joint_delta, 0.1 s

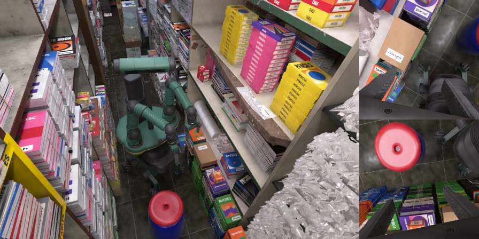R joints -1 2 9 102 1 69 -55, 445 -125 875, 13 4 -99, -90 43 -10, 93. L joints -14 -1 2 108 -7 72 4, 397 133 860, 5 11 -99, -24 -96 -12, 88. Torso joints 365. Base. Camera 1060 -767 2130, -48 53 -71, 72 69 3

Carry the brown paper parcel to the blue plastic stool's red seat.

R479528522497497460452496 L512480488560482455467497 B500500500
